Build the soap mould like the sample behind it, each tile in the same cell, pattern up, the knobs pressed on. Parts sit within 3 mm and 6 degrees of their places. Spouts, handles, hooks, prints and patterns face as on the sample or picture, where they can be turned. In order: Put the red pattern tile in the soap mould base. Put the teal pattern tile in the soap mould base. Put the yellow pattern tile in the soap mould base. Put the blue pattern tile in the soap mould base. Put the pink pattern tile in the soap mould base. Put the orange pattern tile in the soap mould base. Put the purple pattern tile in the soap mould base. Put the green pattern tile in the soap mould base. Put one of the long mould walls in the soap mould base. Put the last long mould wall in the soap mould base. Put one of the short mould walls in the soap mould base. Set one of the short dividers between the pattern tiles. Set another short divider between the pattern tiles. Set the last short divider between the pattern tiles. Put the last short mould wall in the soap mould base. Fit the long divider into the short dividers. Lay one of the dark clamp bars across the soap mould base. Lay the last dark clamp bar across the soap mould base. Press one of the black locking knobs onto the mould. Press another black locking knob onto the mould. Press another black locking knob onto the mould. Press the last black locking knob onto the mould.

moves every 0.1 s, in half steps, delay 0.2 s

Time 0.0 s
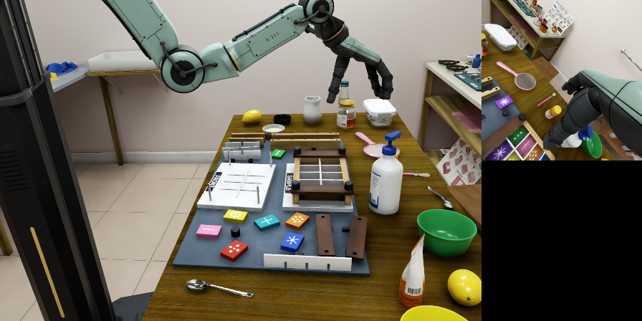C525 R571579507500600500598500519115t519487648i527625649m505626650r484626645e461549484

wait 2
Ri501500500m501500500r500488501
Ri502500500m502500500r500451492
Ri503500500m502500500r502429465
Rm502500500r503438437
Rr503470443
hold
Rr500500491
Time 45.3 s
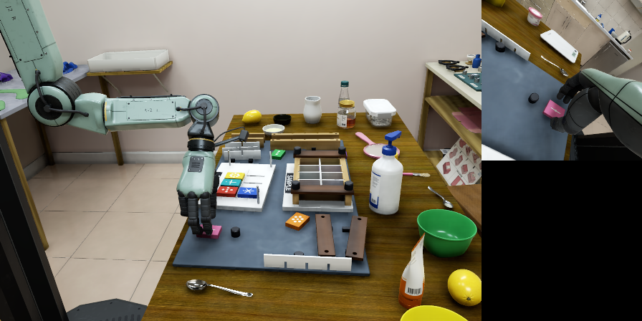C525 R470633447500600500478500402046t520523649i531588650m509589650r487548580e388560471

R500512500
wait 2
R500500500t500502500i499499500m500498500
R500502500t500505500i499496500m500495500
hold
Rt499505500i500496500m500495500
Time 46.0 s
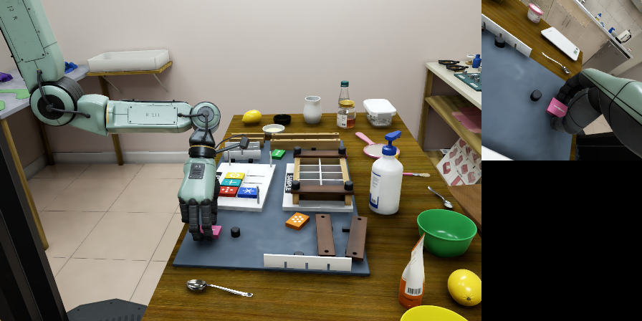C525 R470637447500600500478500402045t520524649i531588650m509588650r487548580e389560471

Rt499504500i500496500m500495500
Rt499504500i500496500m500495500
Rt500499500i500496500m499500500
R501498502t500504499i501500500m499498499
R505484512t501508498i500499499m499497498r500500497
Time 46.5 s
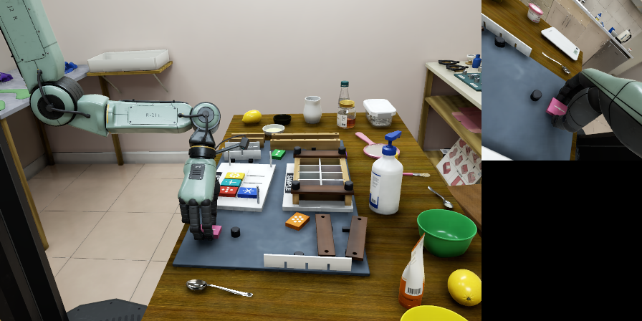C525 R470637447500600500478500402035t519528649i530582650m509582650r487548580e389560471

R514470526t501510498m500496499r500500496
R527472553i499497499m500496499
R541480578r500500496
R546484591m500495499
R547486594r500500497
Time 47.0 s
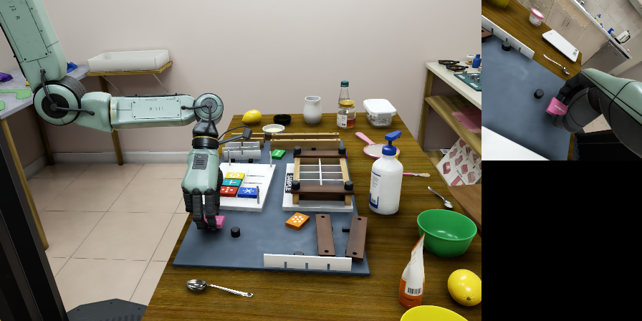C525 R475631456501600500478500402034t520530648i531583649m508583650r487548576e395559473

R545486593r500501497
R546486591
R546486591r500501497
R546486591
R546486591r500501497
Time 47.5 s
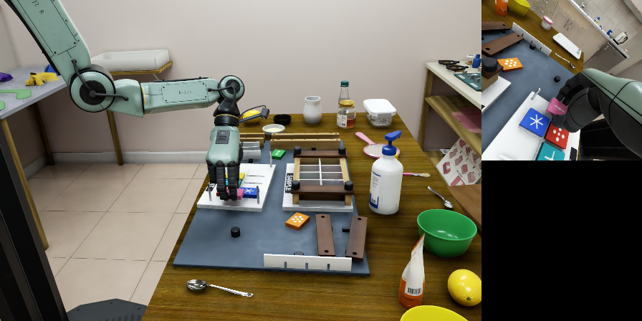C525 R487628481500600499478499402034t520530649i530583649m508582650r487549571e412554484

R544488589
R538502575
R528516555502502501500t500507499r500502499
R515528529
R504530507
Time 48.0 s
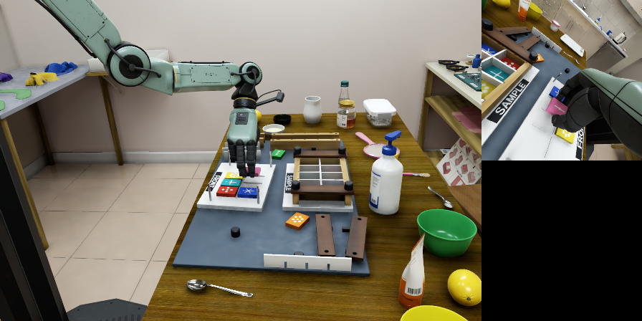C525 R498626504500600499478499402034t520530649i530583649m508582650r487550568e430542498

R498520499
R500506500
hold
hold
R501502498499498502500
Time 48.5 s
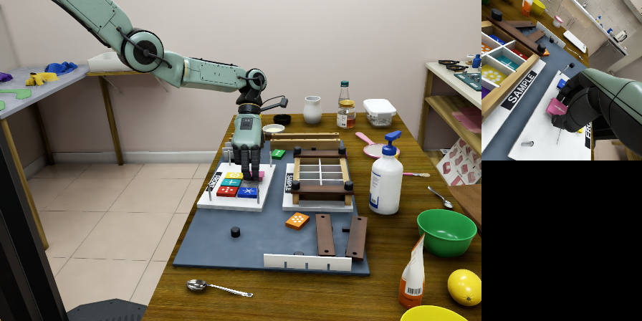C525 R500631507500600500477500403034t520529649i530583649m508582650r487552567e433539500

R501502498501496502500t499506499i500498500m500496499r500499501
R501502498m500497499r500499502
R498504499t499505499
R500506500r500499502
Ri500499500r500499502
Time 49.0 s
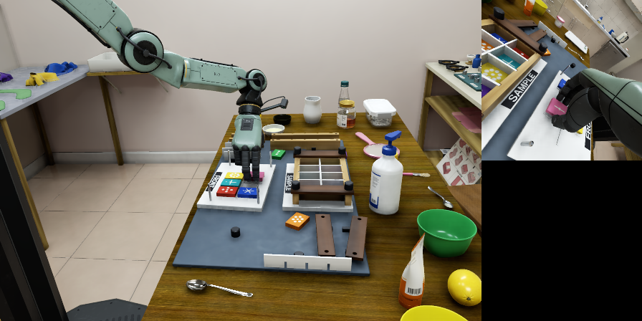C525 R500632506499600501479500402034t519529649i531583650m508582650r487551568e433539500

R500502500r500499502
Rt500504499r500500502
hold
Rm500497499r500500501
Rt500503500m500498500
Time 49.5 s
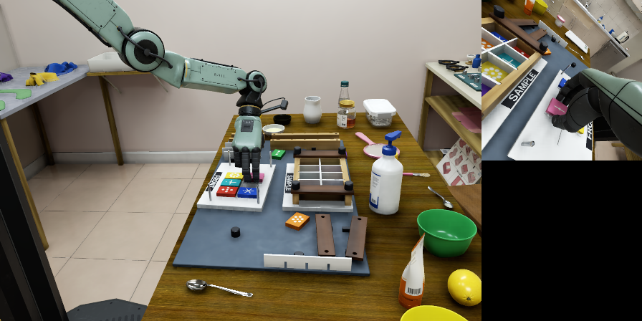C525 R500633506499600501479500402035t519529649i531583650m508582650r487550572e434539500

R500498500t500501500i500499500m500499500
Rt500499500i500501500m500501500r500500499
hold
Rt500499500i500502500m500501500
Rt500499500i500502500m500502500r500500501
Rt500497500i500503500m500504500r500499505
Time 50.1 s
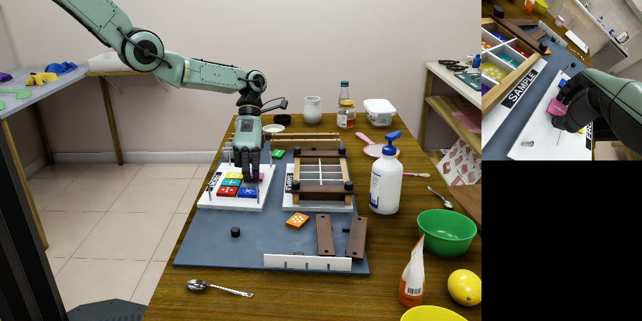C525 R500633506499600501479500402036t519528649i531583650m508583650r487550571e434539500

Rr500499506
R500498500i500502500r500499506
R500486500r500499504
R500474500
R500472500
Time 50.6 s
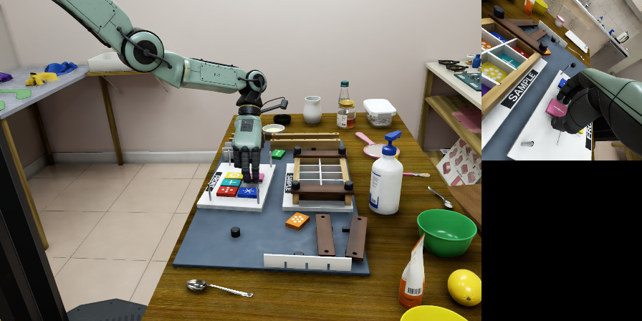C525 R500631506499600501479500402043t519525649i531587650m508587650r487549578e433540500

R500476500r500500501
R498488499
R500496500
hold
hold
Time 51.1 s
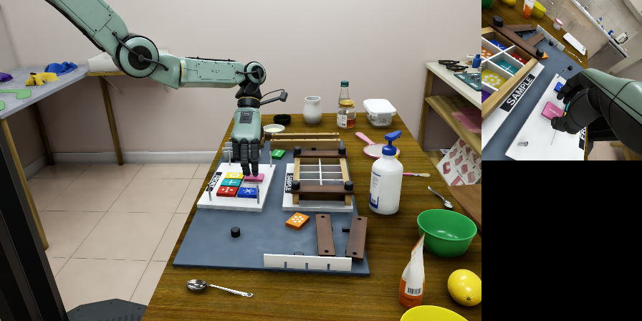C525 R499626506499600501479500402043t519525649i531587650m508587650r487548580e430542498

hold
R496500499 B501500500
R490500497 B504500500
R486500498 B507500500
R484502498 B510500500
R478502496 B512500500
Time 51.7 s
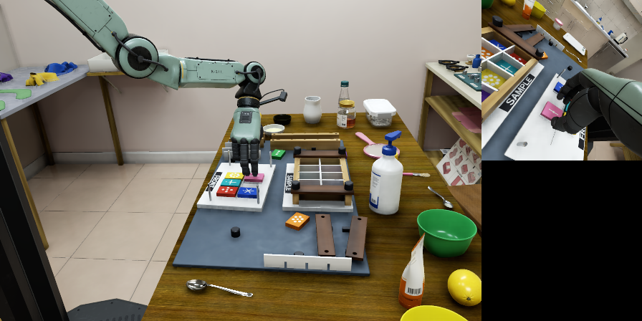C525 R499626506499600501479501402043t519525649i531587650m508587650r487548580e430543498

R474500495 B513500500
R473500493 B514500500
R473500493 B514500500
R472502495 B514500500
R474502495 B513500501
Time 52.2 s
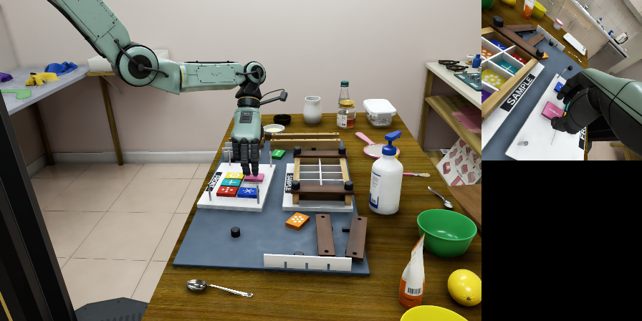C525 R500626506499600501479500402043t519525649i531587650m508587650r487548580e430548496

R478500496 B512500501
R480500497 B510500500
R484498498 B508500500
R490500497 B505500500
R496500499
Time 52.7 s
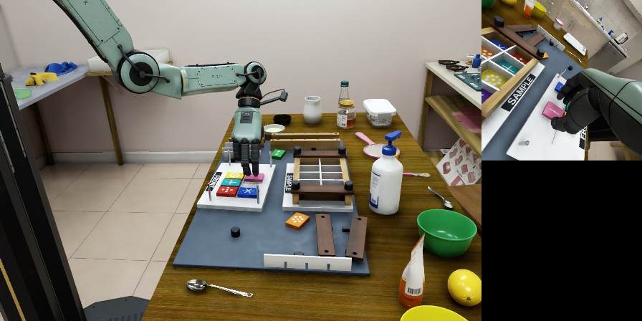C525 R500627507499600501479500402043t519525649i531587650m508587650r487548580e430551495

hold
hold
hold
hold
R500500500
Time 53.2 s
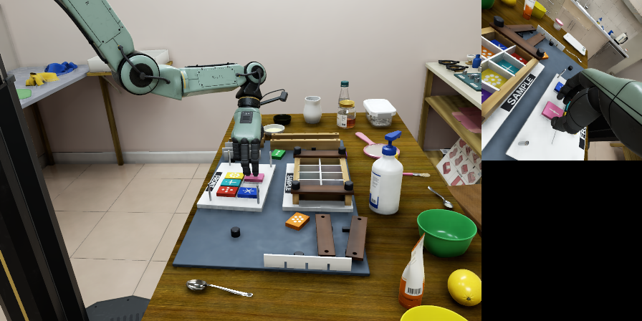C525 R500626507499600501479500402043t519525649i531587650m508587650r487548580e430551495

R494500498 B502500500
R486500496 B506500500
R482500497 B509500500
R484502498 B510500500
R486502496 B508500500
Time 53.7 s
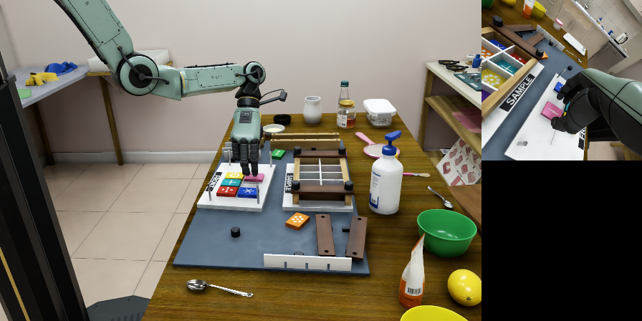C525 R499626506499600501479500402043t519525649i531587650m508587650r487548580e430553494

B505500500
R494498498
hold
R498500499
hold
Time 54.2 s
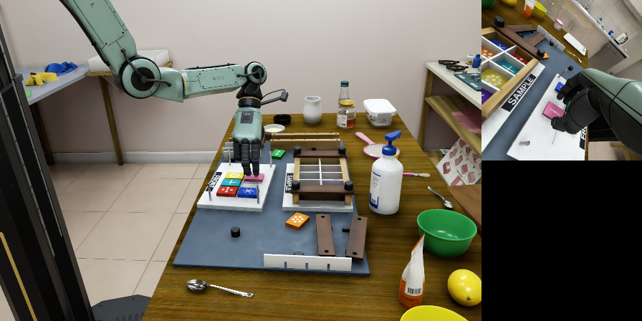C525 R500626507499600501479500402043t519525649i531587650m508587650r487548580e430553493

hold
hold
hold
R498478499500492500500t501499500i500501500m500501500
R502458494500486500500t501495500i500505500m500505500
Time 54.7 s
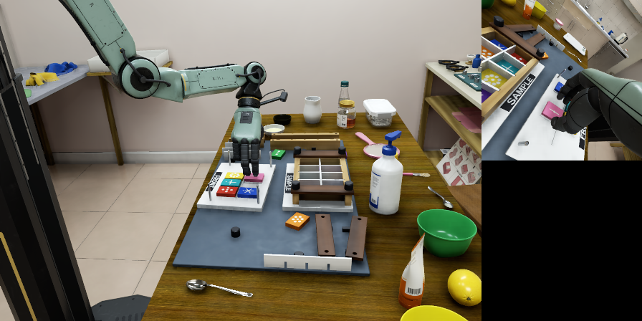C525 R500627506499600501479500402043t519525649i531587650m508587650r487548580e430553493

R515458467500490500500t500492500i500508500m500508500
R530470438500498500500t500492500i500508500m500508500
R539482419500510500500
R543488412498520499500
R543492410498524499500
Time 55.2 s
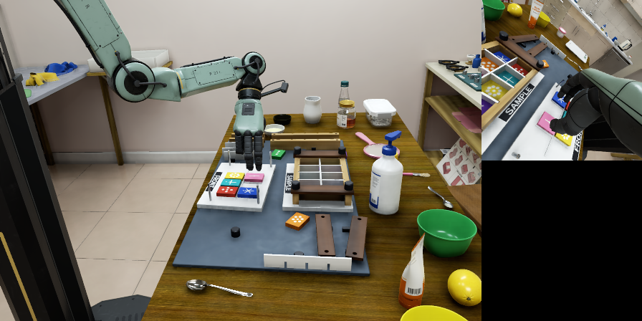C525 R504618497499600501485501401059t519517649i531595650m508595650r487548580e429555489

R543492410499526498500
R543492410499528498500
R543492410498530499500
R543492410498532499500
R543494412498530499500
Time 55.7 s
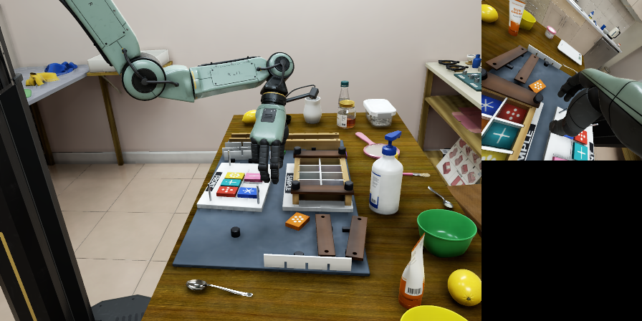C525 R516616472499600501461501408061t519516649i531596650m508596650r487548580e442550483

R535508427498526499500
R526522445498522499500
R514532471499514498500
R505538491
R500538500
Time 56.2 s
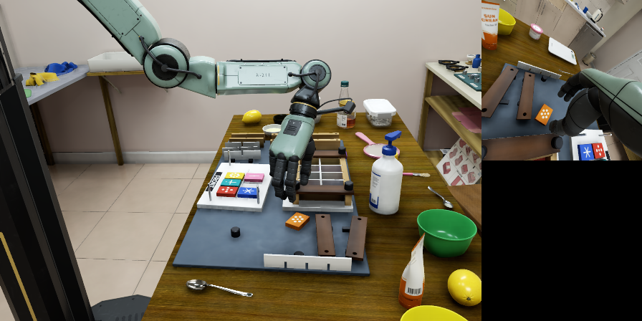C525 R525618453500600501439500420061t519516649i531596650m508597650r487548580e457542476

R499530502
R499516502
hold
R500500500
hold
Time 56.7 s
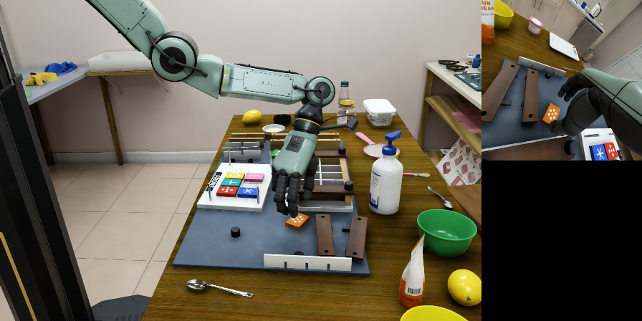C525 R525626452500600500439501421061t519516649i531596650m508597650r487548580e459540476

hold
R500498500e500506500
Re496520501
Re492532500
R500500500e492534500
Re494528500
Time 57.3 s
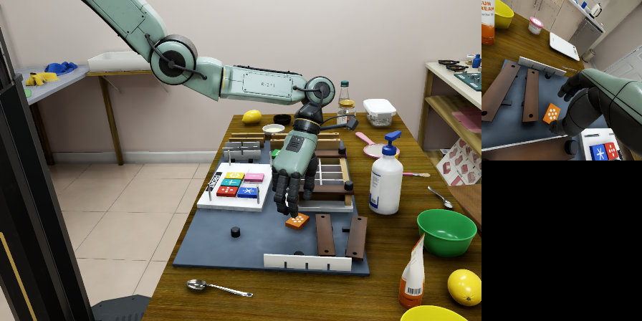C525 R525626452500600500439501421061t519516649i531596650m508597650r487548580e458544476

R500502500
R500500500
hold
hold
hold
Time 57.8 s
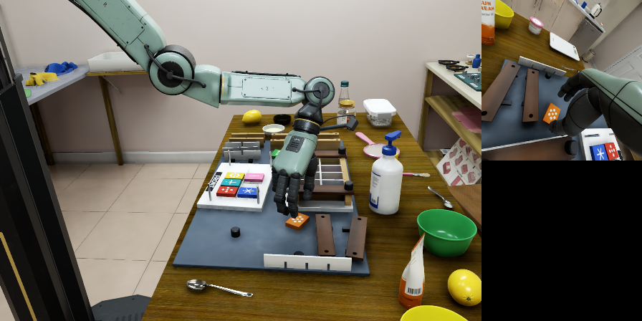C525 R525626452500600500439501421061t519516649i531596650m508597650r487548580e457548476

R500488500
R500480500
R499504502
R499534502
R500540500
R502528501
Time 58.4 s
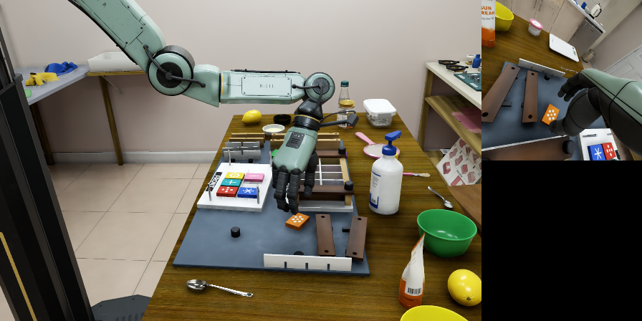C525 R525627453500600500439501421061t519516649i531596650m508597650r487548580e458547476

R500514500
hold
hold
hold
R500512500
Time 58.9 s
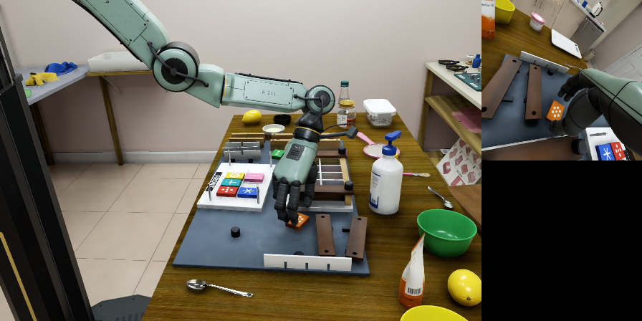C525 R525631453500600500439501421061t519516649i531596650m508597650r487548580e459546476

R501524498
R501526498
R498522499
R498512501
R500502500500500500500
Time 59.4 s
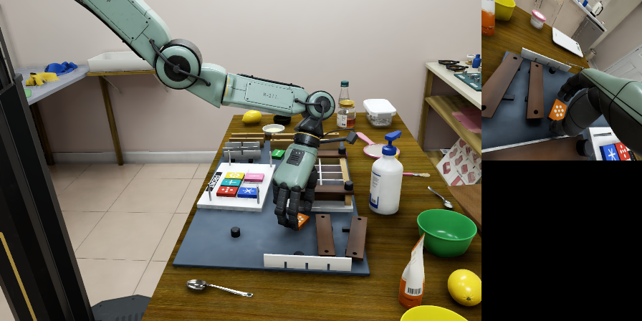C525 R525636452500600500439500421061t519516649i531596650m508597650r487548580e462544476

hold
R500500500
Rt500503500i500498500m500497500
Rt500507500i500495500m500494500
R500502500e502504501
Ri500495500m500494500e502504501
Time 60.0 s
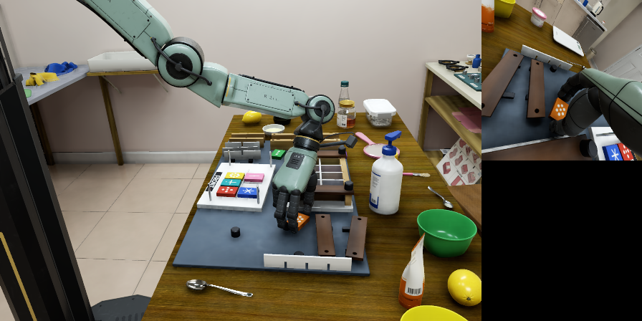C525 R525637452500600500439500421059t519517649i531596650m508595650r487548580e462544476

Rt500499500i500495500m500499500
Rt500500499i500499500m500498499
Rt500505500i500499500m500497499r500500499
Rt501509499i500498500m500496499r500500496
R500498500
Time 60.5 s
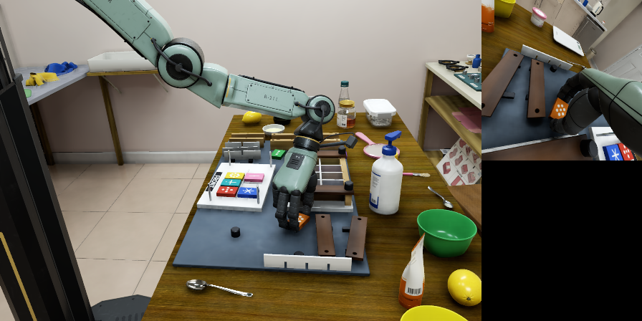C525 R525637452500600500439500421052t519520648i531591650m508590650r487548580e462544476

R500484500t501509499i499496499m500495499r500500496
R500468500r500500497
R500462500r500500497
R498462499r500500497
R500460500r500501497
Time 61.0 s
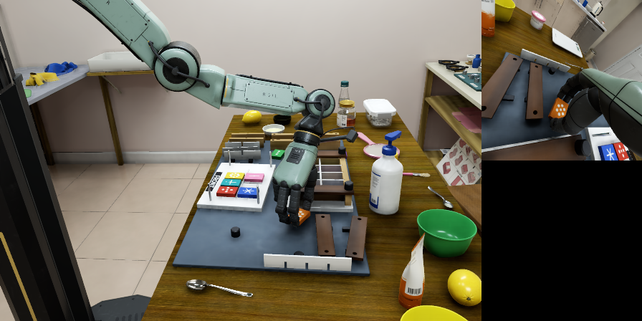C525 R525631452500600500439501421050t520521649i530590650m508590650r487548574e459547476

R500460500
R500460500t500509499r500501497
R499460502
R496454507499490502500r500501497
R492454514499478502500
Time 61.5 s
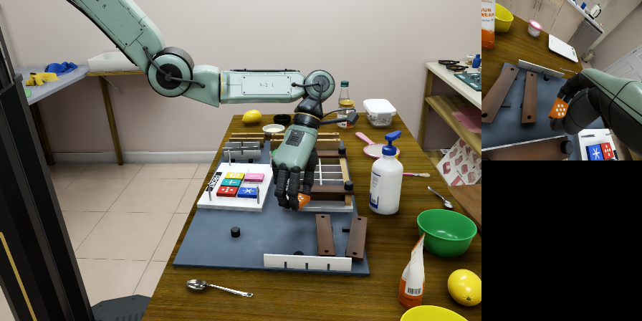C525 R525620452500600500439501421050t520521649i530590650m508590650r487550570e455549476

R484472529500462500500
R476492541500446500500i500496500r499502499
R475502547500438500500
R475504547500438500500
R475504547500438500500
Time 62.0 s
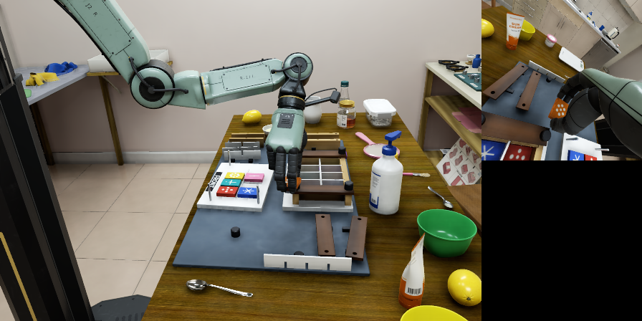C525 R521613461500600501474500403050t520522649i531590650m508590650r486552567e439558480

R475504547501438498500
R475504547501440498500
R475504547500440500500
R475502545500438500500
R475502545501438498500
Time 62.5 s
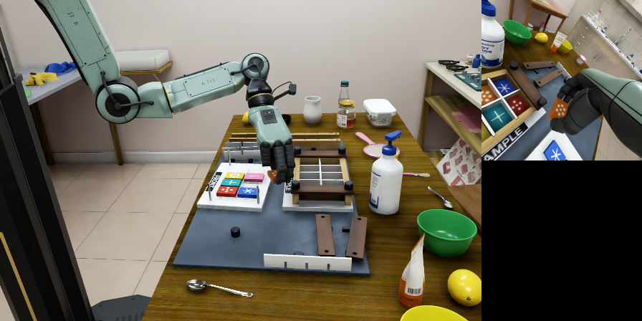C525 R514614474499600500533500406050t520522649i531590650m508590650r486552567e417565479

R475504547502440499500
R475504547502440501500
R475502545502440501500
R475504545502440499500
R475506545502440499500
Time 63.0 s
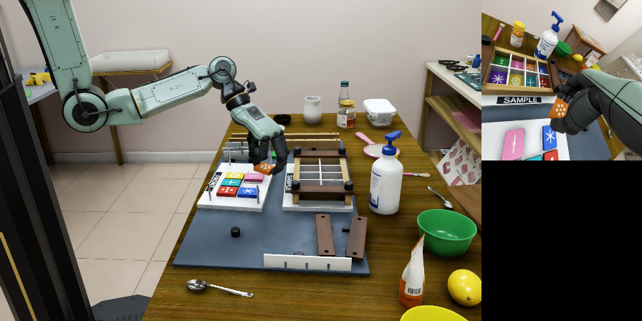C525 R507615487499600499580500440050t520522649i531590650m508590650r486552567e399567474

R478510542502444501500
R486530529502462501500
R492550514502482501500
R497554503502494501500
R500548500
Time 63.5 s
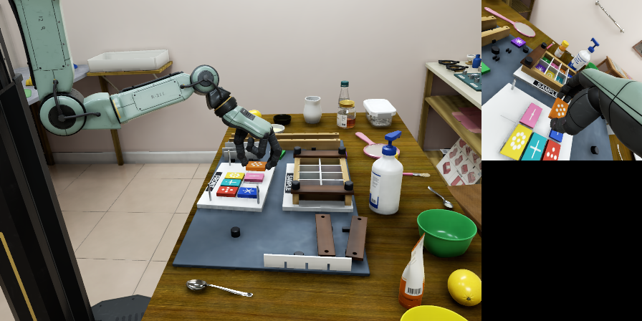C525 R502621496500600499597500477050t520522649i531590650m508590650r486552567e390566471

R500542500
R500534500
R500520500
hold
hold
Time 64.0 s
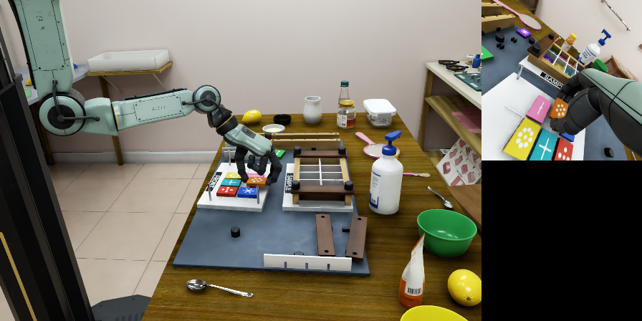C525 R502631496500600500597500478050t520521649i531590650m508590650r486552567e390566471

hold
R501500498502498501500t500507499i500497499
R501502498t500506499m500496499r500499501
R501504498502498501500m500497499r501499502
R500508500t500506499i500498500r501499503
R500508500t500506499
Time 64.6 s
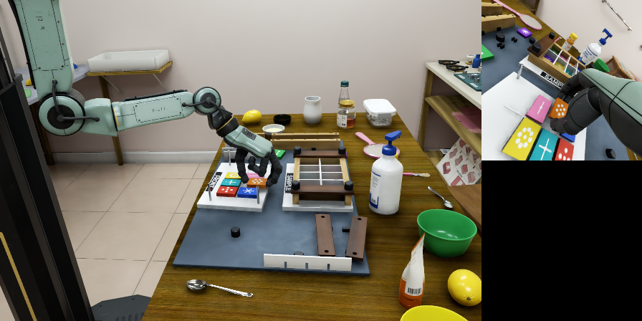C525 R502632496499600501598501479050t519521649i531590650m509590650r486552568e390566471

R502506501t500505500r500499502
Rm499497500r500499502
hold
hold
Rt500503500i500499500m500499500
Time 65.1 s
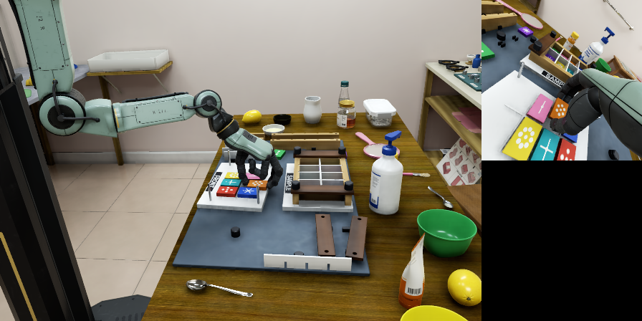C525 R502633496499600502598501479050t519521649i531590650m508590650r487550571e390566472

R498498499t500500499i500499500m501500500r500500499
Rt500499500i500501500m501501500
R500500500t500499500
Rt500499500i500502500m500501499
Rt500499500i500502500m500502499
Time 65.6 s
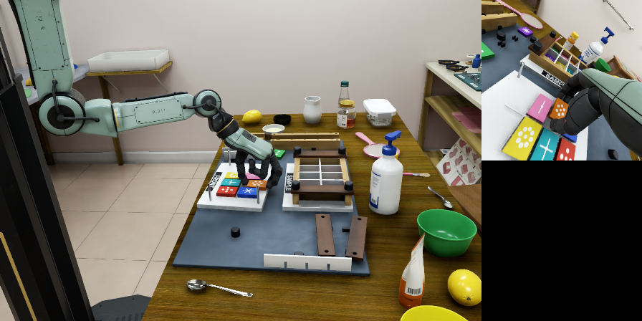C525 R502633496499600501598501479052t519519649i531591650m509591650r487550571e390566471

Rt500497500i500504500m500504500
Ri500503500r500499503
Rt500498500r500499506
R500498500r500499507
R500496500502500507500r500499505
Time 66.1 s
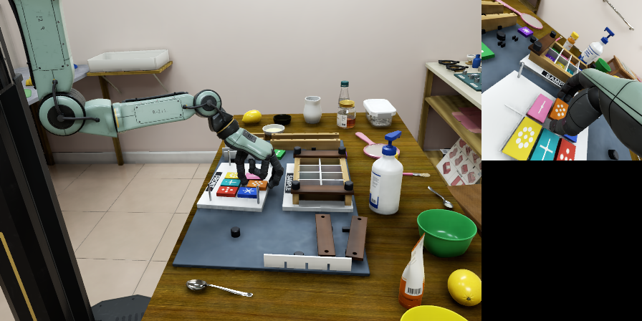C525 R502633496499600501598501479059t519517649i531595650m509595650r487549572e390566472

R502496501502500515500r500500503
R504494501503500519500t500501500r500500502
R502494501505500520500
R501494498504500516500
R494496498503500511500
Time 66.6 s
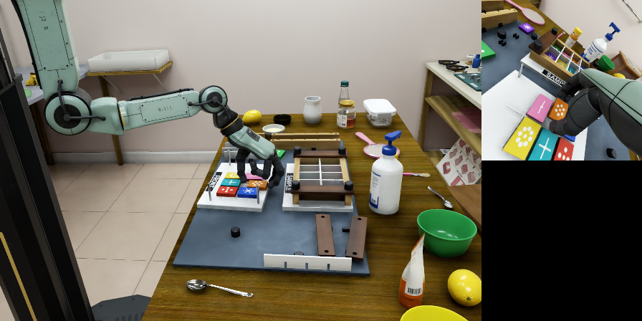C525 R502632496488599504597512479059t519517649i531595650m509595650r487549579e396567473

R487498501502500507500
R484500500
R481500501
R483500502
R490500499
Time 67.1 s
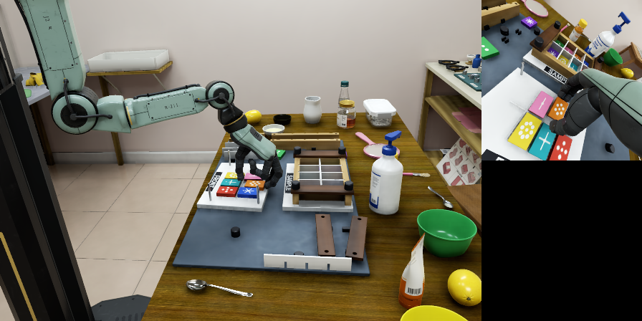C525 R499631496481598506596520480059t519517649i531595650m509595650r487549580e396567473

hold
R500500500
hold
R500498500
R502486501
R504474499
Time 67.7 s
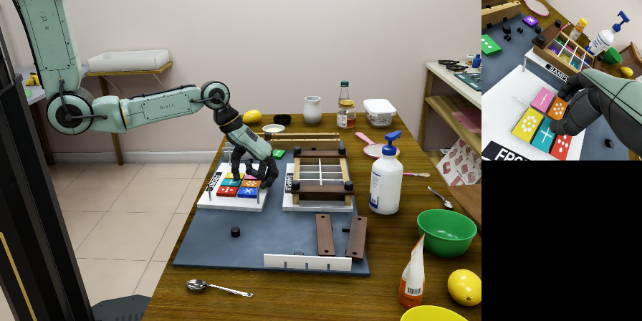C525 R497631496481598506596520480059t519517649i531595650m509595650r487549580e395567473

R504470499
R501476498
R500486500
hold
hold
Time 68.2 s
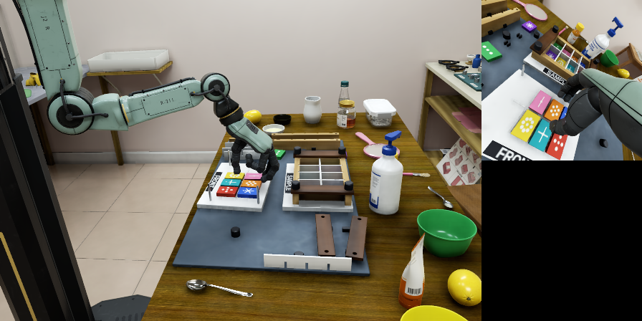C525 R498625496481598506596520480059t519517649i531595650m509595650r487549580e395567473

hold
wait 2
R502498501e502510501
Re502518501
R500498500e502522501
Re502522501
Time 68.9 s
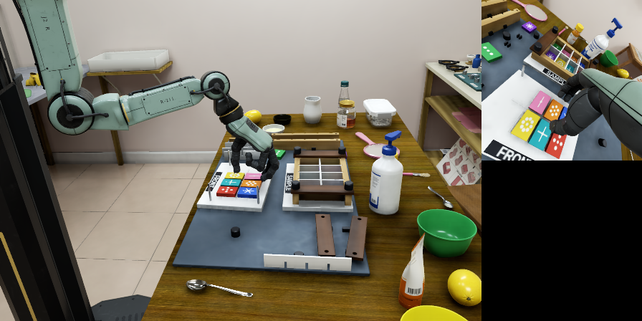C525 R498625496481598506596520480059t519517649i531595650m509595650r487549580e395569473

Re504526501
Re506530502
Re506534502
Re508538502
Re510540503
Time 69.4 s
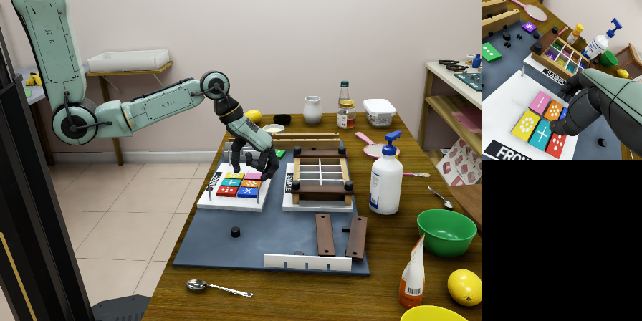C525 R498625496481598506596520480059t519517649i531595650m509595650r487549580e396576473

Re512540503
Re512540503
Re514540504
Re514540504
Re515540504
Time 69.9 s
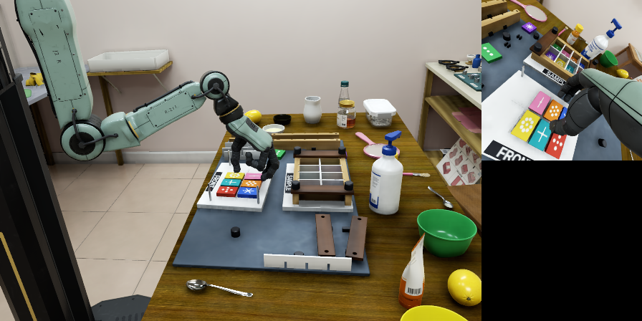C525 R498625496481598506596520480059t519517649i531595650m509595650r487549580e399587474

Re517540505
Re517540505
Re519540505
Re519540505
Re521540506
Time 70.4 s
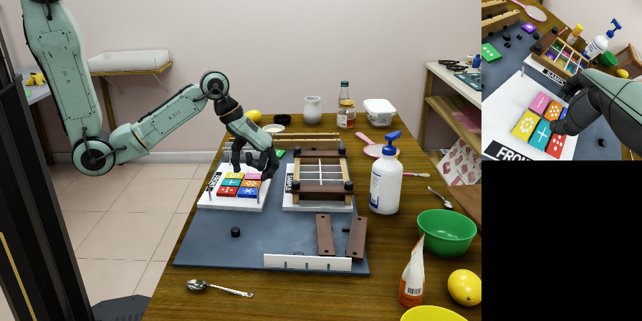C525 R498625496481598506596520480059t519517649i531595650m509595650r487549580e403598475

Re523540506
R500502500e519534505
Re517526505
Re514520504
Re512516503
